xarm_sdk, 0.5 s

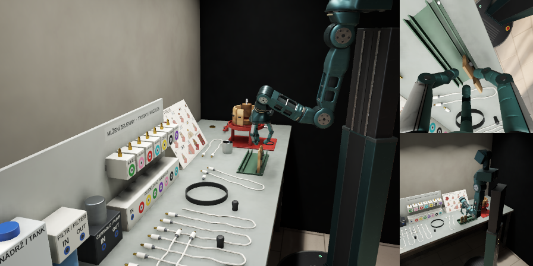R 337 -158 144, -5 3 -100, 0 100 3, 34, tips 0 -26 153, 22 13 152, -22 13 153. Base. Camera 926 1255 637, -20 -94 -29, -98 21 -1
arm.set_servo_cartesian([337.4, -158.4, 144.3, 178.4, -2.8, -179.7])
arm.set_gripper_position(196)
arm.move_thumb(0.0, -25.7, 152.6)
arm.move_index(21.7, 12.5, 152.4)
arm.move_middle(-21.9, 12.7, 152.8)
base.move(0.0, 0.0, 0.0)

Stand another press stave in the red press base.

arm.set_servo_cartesian([337.4, -157.2, 117.3, 178.3, -3.3, -179.7])
arm.move_thumb(0.0, -26.0, 152.6)
arm.move_index(21.8, 12.5, 152.3)
arm.move_middle(-22.3, 12.3, 152.8)
